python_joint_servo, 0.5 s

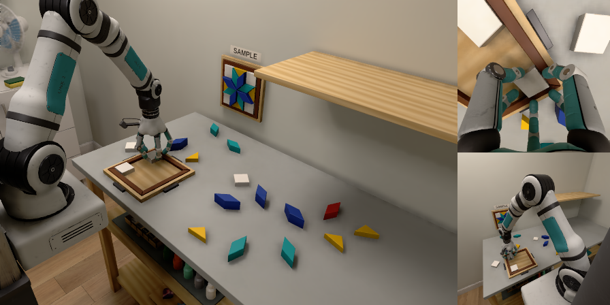R joints -23 29 111 1 40 23, 519 197 40, 0 1 -100, 100 0 0, 60, tips 0 -39 147, 36 -11 147, 22 30 146, -22 31 147, -36 -12 147. Torso joints 622. Base. Camera -114 -735 722, 64 56 -52, 68 -73 4
arm.servo_j([-0.401, 0.513, 1.933, 0.010, 0.690, 0.397])
arm.gripper.move(0.060)
arm.move_thumb(0.000, -0.039, 0.147)
arm.move_index(0.036, -0.011, 0.147)
arm.move_middle(0.022, 0.030, 0.146)
arm.move_ring(-0.022, 0.031, 0.147)
arm.move_little(-0.036, -0.012, 0.147)
torso.move(0.622)
base.move(0.000, 0.000, 0.000)

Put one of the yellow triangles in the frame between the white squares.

arm.servo_j([-0.262, 0.558, 1.805, -0.002, 0.773, 0.141])
arm.gripper.move(0.049)
arm.move_thumb(0.000, -0.032, 0.146)
arm.move_index(0.028, -0.009, 0.146)
arm.move_middle(0.018, 0.025, 0.145)
arm.move_ring(-0.018, 0.025, 0.145)
arm.move_little(-0.029, -0.009, 0.145)
